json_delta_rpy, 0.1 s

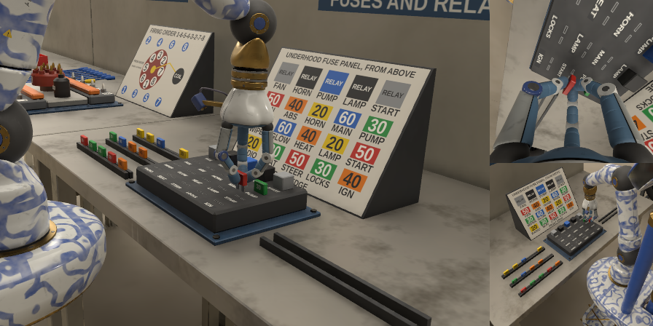R 416 -144 966, -5 -1 -100, 100 -1 -5, 4, tips 0 -13 146, 6 6 143, -6 6 144. Base. Camera -113 -846 1258, 58 76 -29, 80 -60 3

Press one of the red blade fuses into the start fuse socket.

{"arm": {"grip": 0.00}}
